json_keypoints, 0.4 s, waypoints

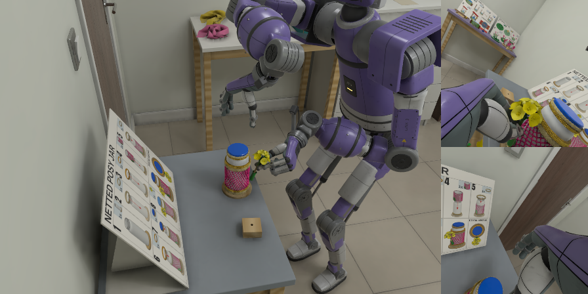R 493 49 1043, 3 0 -100, 37 -93 1, 77, tips 15 1 125, 22 92 126, 4 93 126, -13 93 122. L 425 71 862, 91 -27 -33, -27 -96 4, 0, tips 15 -39 125, 16 -54 126, 6 -44 68, -10 -41 61. Camera 933 779 1588, -37 -70 -60, -88 47 0
{"right": {"points": [489.1, 49.3, 1163.2, 474.8, 94.0, 1042.7, 510.8, 4.4, 1043.9], "thumb": [14.6, 0.9, 124.6], "index": [21.6, 92.4, 125.7], "middle": [4.4, 92.8, 125.6], "ring": [-12.8, 92.8, 121.7]}, "left": {"points": [316.0, 103.6, 901.6, 422.1, 61.9, 862.8, 427.5, 81.1, 862.0], "thumb": [15.2, -39.0, 124.9], "index": [16.2, -54.0, 126.3], "middle": [6.4, -43.8, 68.2], "ring": [-9.9, -41.2, 60.9]}}

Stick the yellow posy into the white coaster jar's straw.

{"right": {"points": [489.1, 49.3, 1163.2, 474.8, 94.2, 1042.7, 510.9, 4.2, 1043.9], "thumb": [14.0, 0.5, 124.9], "index": [21.7, 92.9, 125.7], "middle": [3.9, 93.1, 125.6], "ring": [-12.8, 93.0, 121.7]}, "left": {"points": [318.4, 102.5, 894.4, 424.4, 60.7, 855.6, 429.9, 79.9, 854.7], "thumb": [16.5, -45.2, 123.0], "index": [17.2, -47.1, 124.2], "middle": [6.4, -43.8, 68.1], "ring": [-9.8, -41.2, 60.9]}}
